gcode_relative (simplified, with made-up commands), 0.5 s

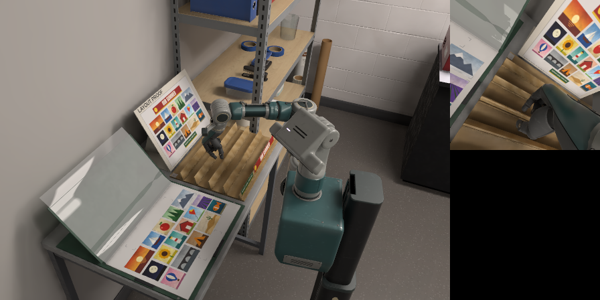R 397 -395 95, -43 7 -90, 85 -32 -43, 10, tips 15 29 125, 15 64 126, 6 43 74, -10 40 66, -21 39 59. Base. Camera 117 784 1084, 16 -77 -62, -97 -23 3

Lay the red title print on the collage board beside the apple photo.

G91 G1 X-82.1 Y-85.2 Z0.1 A-1.0 B-7.7 C0.3 S10.2
